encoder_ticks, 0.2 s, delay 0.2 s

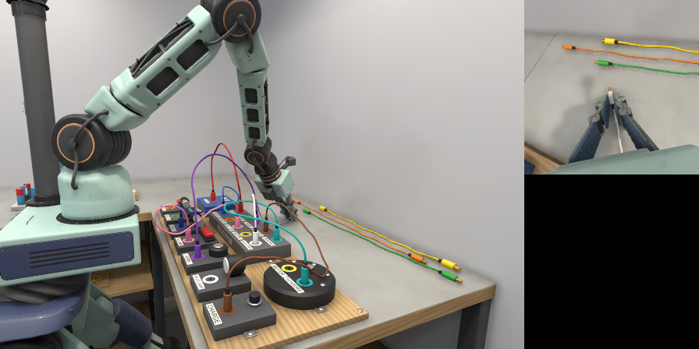R joints 29 44 46 125 38 -19 109, 560 151 11, 54 30 -79, 49 -87 0, 11. Torso joints 302. Base. Camera 86 -690 309, 40 90 -17, 92 -40 1
2379,2553,2570,3474,2476,1832,3287,11,302,0,0,2048

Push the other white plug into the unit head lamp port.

2372,2454,2552,3479,2534,1912,3275,0,302,0,0,2048
